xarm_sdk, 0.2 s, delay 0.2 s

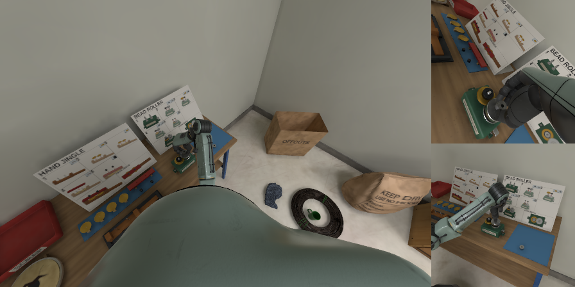R 571 74 114, 1 1 -100, 40 91 1, 17, tips 20 37 149, 31 73 149, 8 73 150, -13 51 67. Camera 100 -15 841, 55 -12 -82, -21 -98 0
arm.set_servo_cartesian([571.1, 74.4, 114.2, 179.3, 0.5, 156.2])
arm.set_gripper_position(127)
arm.move_thumb(19.7, 36.6, 148.5)
arm.move_index(31.1, 72.5, 149.4)
arm.move_middle(7.7, 73.3, 149.5)
arm.move_ring(-13.5, 51.0, 67.2)

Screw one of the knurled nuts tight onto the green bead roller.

arm.set_servo_cartesian([571.4, 74.3, 109.9, 179.3, 0.5, 156.1])
arm.set_gripper_position(17)
arm.move_thumb(21.0, 51.3, 144.4)
arm.move_index(29.8, 65.3, 147.0)
arm.move_middle(7.2, 65.9, 146.6)
arm.move_ring(-13.5, 51.1, 67.1)
